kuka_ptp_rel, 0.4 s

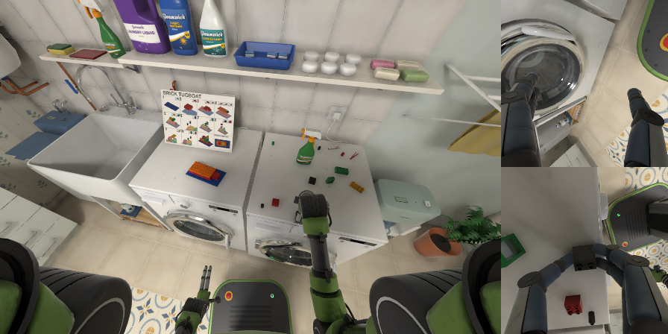R joints -6 -13 131 -14 -81 -160, 415 -215 868, -1 0 -100, -96 29 1, 25, tips 0 -22 144, 12 20 146, -12 21 146. L joints -7 -34 74 -2 -34 8, 202 220 512, 72 0 -69, -69 0 -72, 126, tips 0 75 145, 12 -74 147, -12 -74 147. Torso joints 595. Base. Head 0 52. Camera 106 0 1595, 62 0 -78, 0 -100 0

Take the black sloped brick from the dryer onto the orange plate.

R: PTP_REL {A1 0.03, A2 2.85, A3 4.08, A4 0.16, A5 -6.72, A6 -1.73}
R: GRIP(10.2)
R: SET_index({index_x 0.0, index_y 0.0, index_z -1.0})
